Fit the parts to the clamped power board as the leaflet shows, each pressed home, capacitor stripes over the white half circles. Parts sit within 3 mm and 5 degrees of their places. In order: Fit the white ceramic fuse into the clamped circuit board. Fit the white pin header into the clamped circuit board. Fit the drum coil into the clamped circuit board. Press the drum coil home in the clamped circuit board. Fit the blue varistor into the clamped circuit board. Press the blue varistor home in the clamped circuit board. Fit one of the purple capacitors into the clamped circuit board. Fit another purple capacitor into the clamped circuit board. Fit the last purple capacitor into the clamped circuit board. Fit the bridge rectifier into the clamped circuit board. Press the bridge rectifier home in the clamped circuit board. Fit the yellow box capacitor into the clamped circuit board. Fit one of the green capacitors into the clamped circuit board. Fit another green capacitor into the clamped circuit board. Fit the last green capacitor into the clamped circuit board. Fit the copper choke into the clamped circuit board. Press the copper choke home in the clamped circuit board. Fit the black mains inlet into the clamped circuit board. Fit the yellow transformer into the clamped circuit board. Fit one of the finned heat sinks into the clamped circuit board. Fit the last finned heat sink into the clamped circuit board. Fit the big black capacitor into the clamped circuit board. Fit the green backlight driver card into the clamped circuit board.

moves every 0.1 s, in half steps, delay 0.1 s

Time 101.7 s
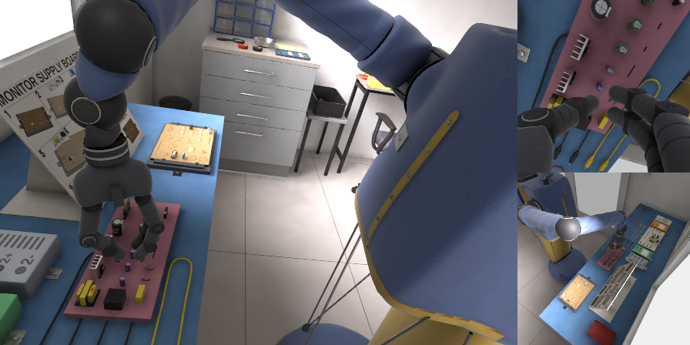C532 R461614352513599496588490546010t500483676i515515678m485515678e480490454

hold
hold
R502502498
R502508498
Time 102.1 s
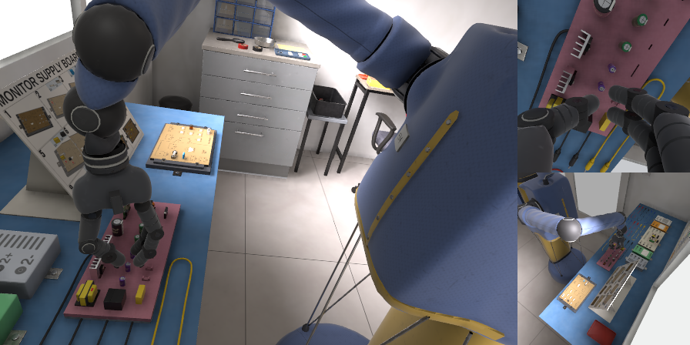C532 R461616351513599495588491546010t500483676i515515678m485515678e479491453

R502514498
R502518498
R502518498
R502516498
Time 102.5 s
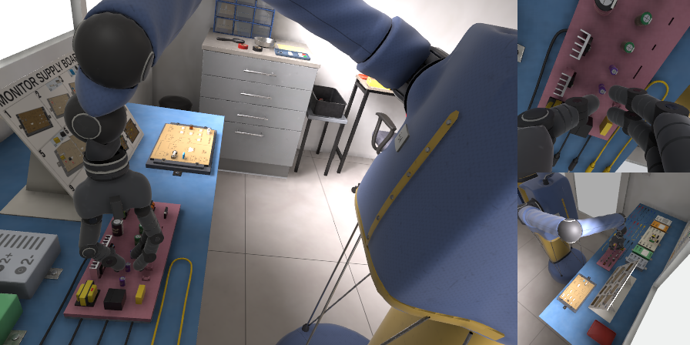C532 R461619351513599495588491546010t500483676i515515678m485515678e478493453

R502512498
R502510498
hold
hold
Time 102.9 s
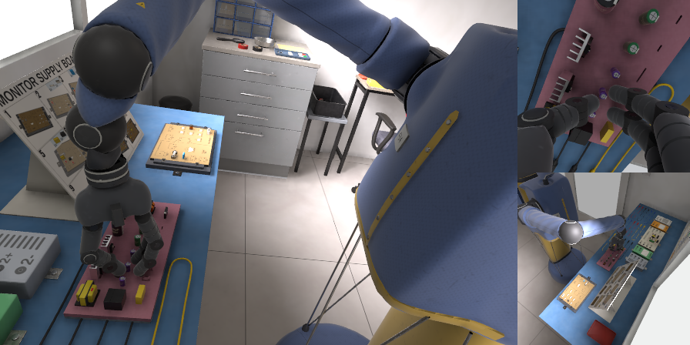C532 R461622351513599495588491546010t500483676i515515678m485515678e477496453

Rt500504500i500496500m500495500
Rt500505500i500495500m500494500
Ri500495500
Rt500505500i500494500m500494500
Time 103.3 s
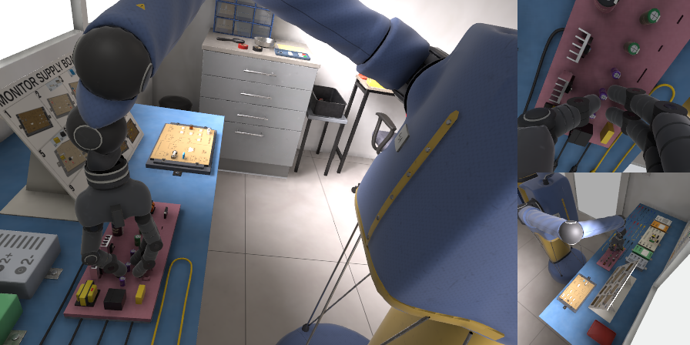C532 R461623351513599495588491546004t500486676i515513678m485512679e477496453

Rt500506497i500494497m500495497
Rt500514493i500488494m500490495
Rt500519489i500483491m500487492
Rt500517491m500490495
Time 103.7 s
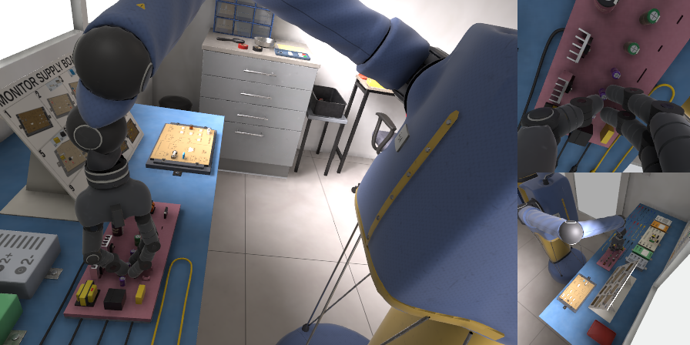C532 R461622351513599495588491546000t500489676i515512678m485505676e477496453

Rt500517492i500482492m500491496
R502494498
R502492498
R502486498t500516492
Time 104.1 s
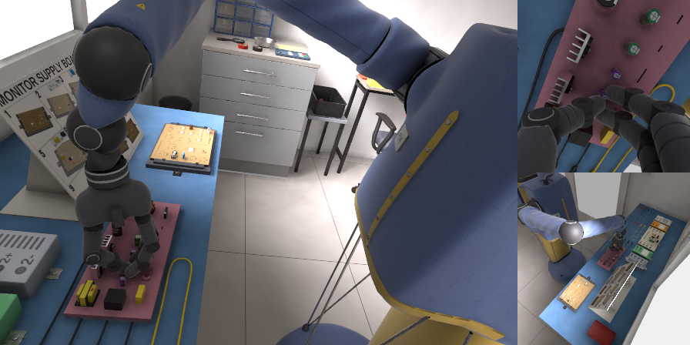C532 R461622351513599495588491546000t500491675i515512678m485501674e477496453

R502482498
R502478498
R502478498
R502484498
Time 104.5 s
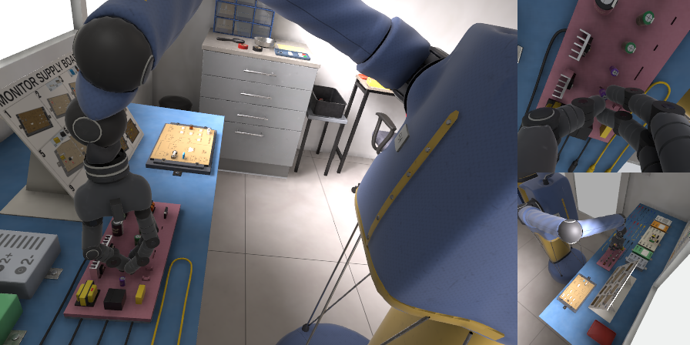C532 R461619351513599495588491546000t500491675i515512678m485501675e478494453

hold
hold
hold
R502476502e507484505
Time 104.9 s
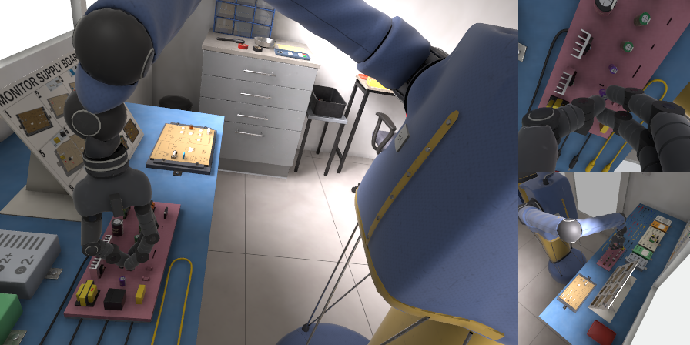C532 R461617351513599495588491546000t500491675i515512678m485501675e478493453

R501454512e514470517
R499452542500502500500e519468544
R498466577i500481491
R497478599502504498500
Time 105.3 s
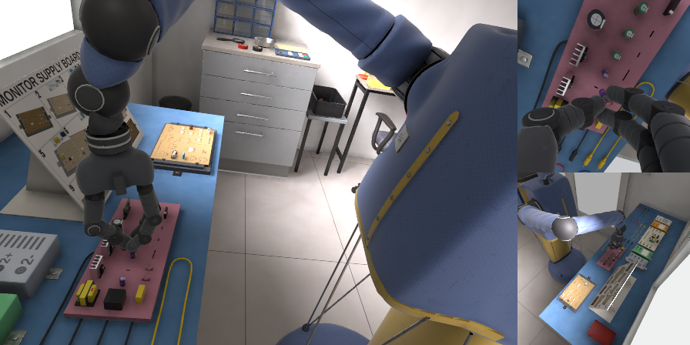C532 R461610357513599495589491545000t500491675i515512678m485501675e481487458

R496488607502504498500
R498496609504504498500
R497498607504504498500e527496582
R497498607504506498500e531494579
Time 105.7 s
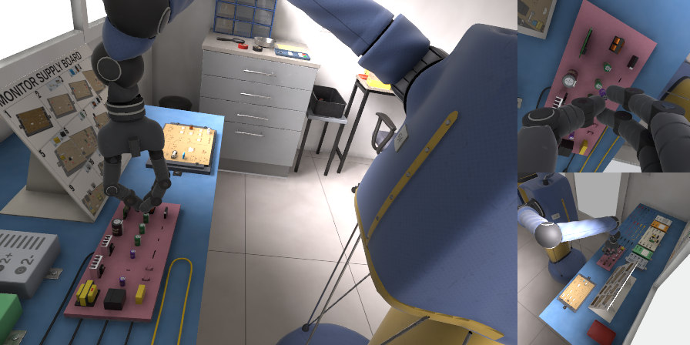C532 R460608381514599495590490542000t500491675i515512678m485501675e486485478

R497496607504506498500e533494579
R498498609504506498500e532498577
R498498609504506498500e534502575
R498498609504506498500e536504571
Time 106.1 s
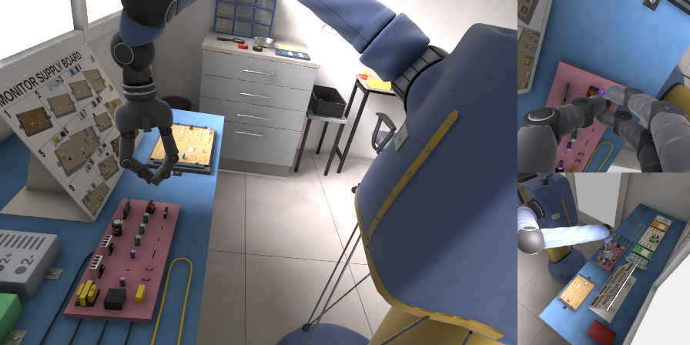C532 R459608405515599496592488538000t500491675i515512678m485501675e494484496

R495496607504506498500e539498566
R496498609504506498500
R498498609504504498500
R498498609504504498500
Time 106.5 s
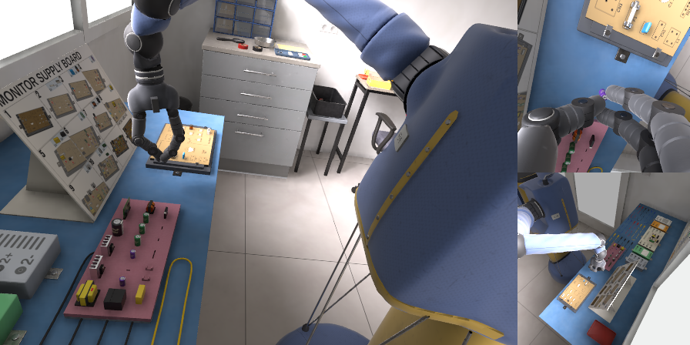C532 R458608429517599497593486534000t500491675i515512678m485501675e503484512

R497496607506506497500e540500552
R497496607506506497500t500515493i500480491e539498546
R497496607504506498500e539502546
R497498607504506498500e539504546
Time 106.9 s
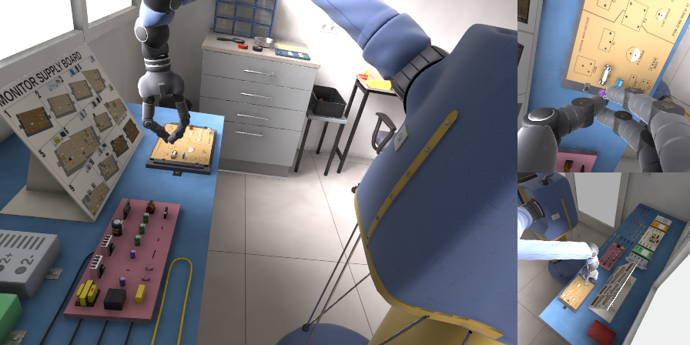C532 R457608453518598498594483530000t500491675i515512678m485501675e513484525

R496498609
R496498609504504500500
R498498609506506499500
R497504605e529506529
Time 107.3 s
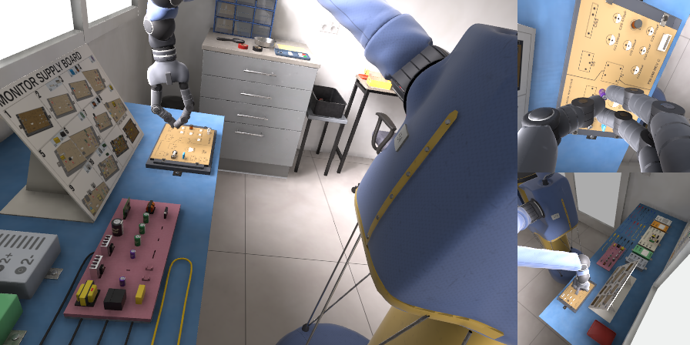C532 R456608477519598498595482525000t500490675i515511678m485501674e522485536

R498512597504504498500
R499522581
R498534561504502500500
R499538530
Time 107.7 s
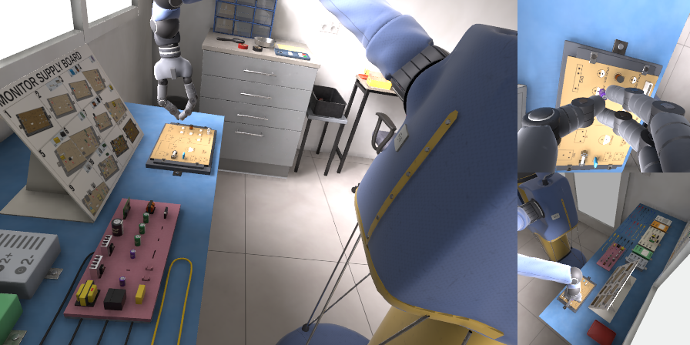C532 R455612497521598499595480523000t500490675i515511678m485501674e528488542

R501534508
R502518498
hold
hold
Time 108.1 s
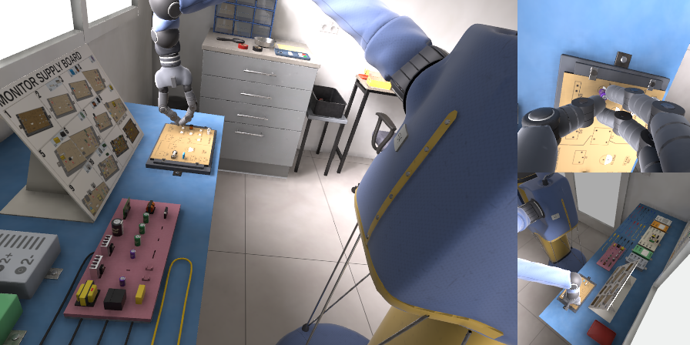C532 R455619499521598500595480522000t500490675i515511678m485501674e527492544

hold
hold
R504498498500502502500
R506500497
R506500497498502502500
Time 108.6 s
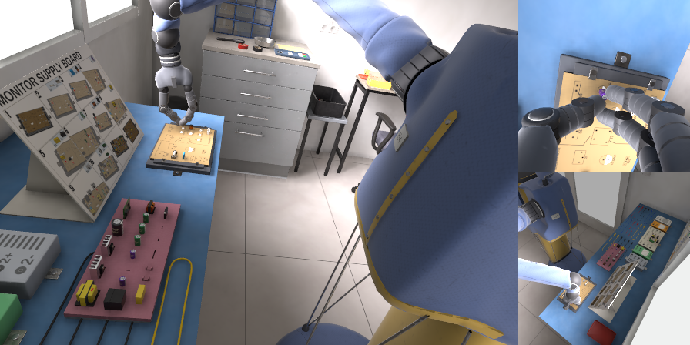C532 R455619499520598500596480522000t500490675i515511678m485501674e528492544

hold
R504498498
R502500496500500502500
hold
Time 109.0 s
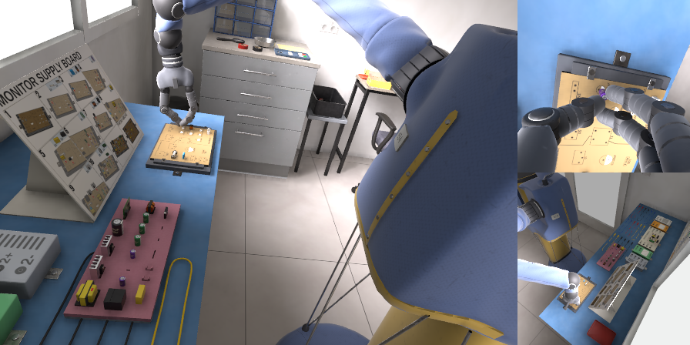C532 R455619499519598499596481521000t500490675i515511678m485501674e529493545

R502498498
R502498498
R502500498
R502502498t500515493i500479490
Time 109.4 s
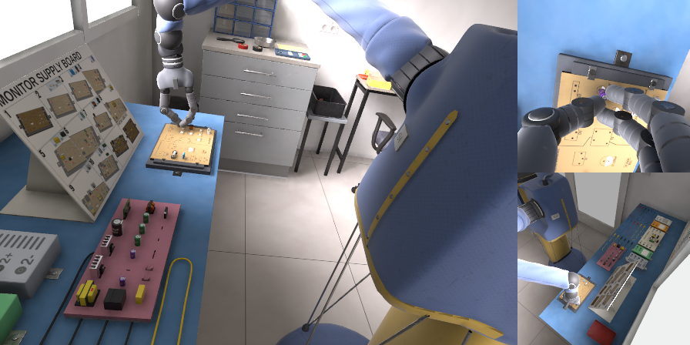C532 R455620499519598499596482521000t500490675i515511678m485501674e529493546

hold
hold
hold
hold
R502500498
